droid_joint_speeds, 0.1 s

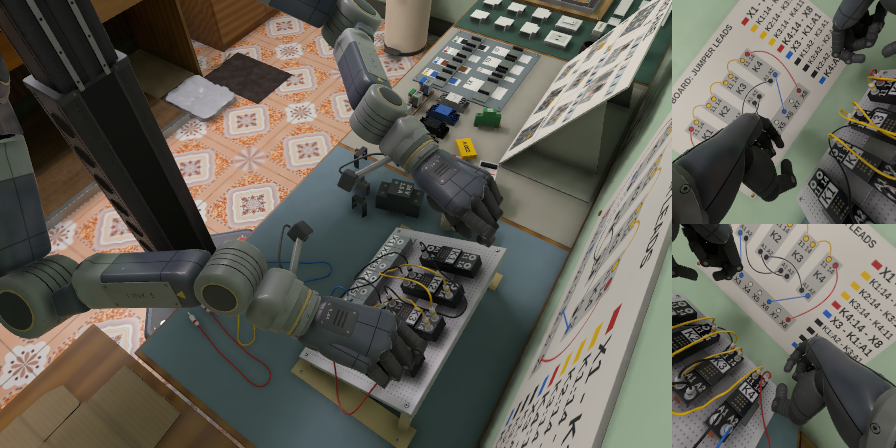R joints 33 40 -58 83 16 -39 16, 670 -119 158, 49 10 -87, 83 26 50, 10, tips 17 30 106, 17 64 108, 7 44 74, -10 40 66, -21 39 60. L joints 34 55 -81 83 -3 -37 44, 681 90 186, 63 3 -78, -72 40 -57, 9, tips 18 -30 106, 18 -64 107, 6 -43 74, -10 -40 66, -21 -39 59. Torso joints 613. Base. Camera 746 -315 734, -37 46 -80, 82 58 -5

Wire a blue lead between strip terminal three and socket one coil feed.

[0.32, 0.10, 0.00, 0.43, 0.33, -0.37, -0.20, 0.90, 0.000, 0.000, 0.000, 0.000, 0.000, 0.000, 0.000, 0.000, 0.000, 0.000, 0.000, 0.000, 0.000, 0.000, 0.000, 0.00, 0.00, 0.00, 0.00, 0.00, 0.00, 0.00, 0.90, 0.000, 0.000, 0.000, 0.000, 0.000, 0.000, 0.000, 0.000, 0.000, 0.000, 0.000, 0.000, 0.000, 0.000, 0.000, -0.001, 0.000, 0.000, 0.00]
